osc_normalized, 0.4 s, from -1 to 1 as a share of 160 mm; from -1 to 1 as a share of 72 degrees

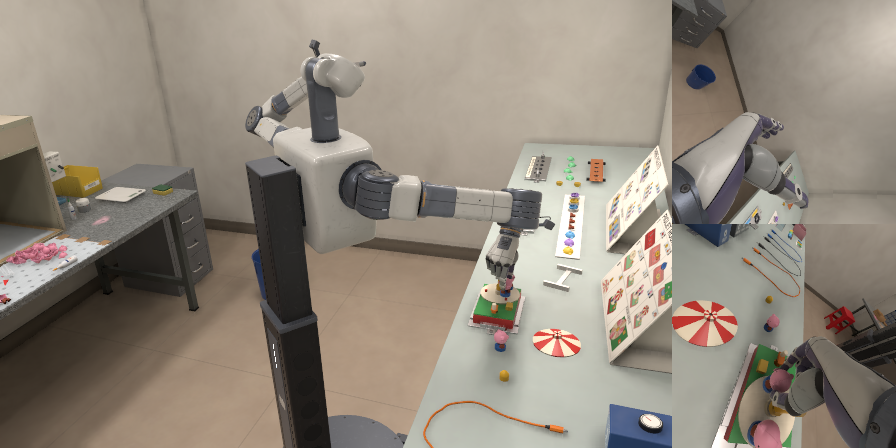R 490 -207 105, 1 0 -100, -89 -46 -1, 18, tips 15 24 124, 16 69 125, 6 45 63, -10 42 56, -22 42 51. L 377 446 661, 99 10 3, 8 -93 36, 96, tips 15 12 123, 21 -106 124, 4 -106 125, -13 -107 122, -28 -104 102. Base. Camera -532 -1302 990, 37 83 -42, 89 -44 -8

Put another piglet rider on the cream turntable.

[0.001, 0.002, -0.006, -0.002, 0.002, 0.002, 0.93, 0.000, 0.000, 0.000, 0.000, 0.000, 0.000, 0.000, 0.000, 0.000, 0.000, 0.000, 0.000, 0.000, 0.000, 0.000, 0.000, 0.000, 0.000, 0.000, 0.000, 0.000, -1.00, 0.000, 0.000, 0.000, 0.000, 0.000, 0.000, 0.000, 0.000, 0.000, 0.000, 0.000, 0.000, 0.000, 0.000, 0.000, 0.000, 0.000, 0.000]
